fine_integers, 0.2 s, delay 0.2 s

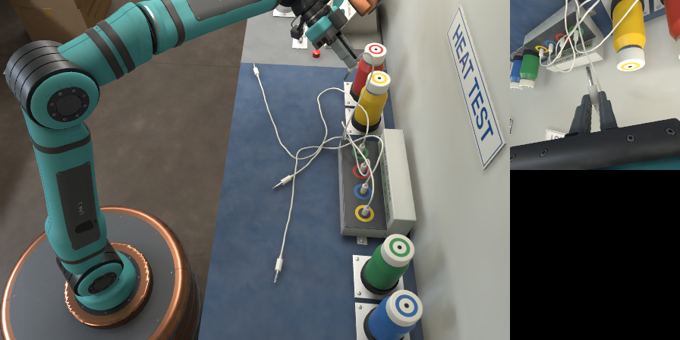R 688 430 257, 71 -40 -58, 34 91 -21, 13. Camera 581 -337 906, -9 55 -83, 99 15 -1
68825,43014,25729,2770,21999,-4345,1250

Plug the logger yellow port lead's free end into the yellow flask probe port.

76116,47394,24397,4549,19397,-2962,0
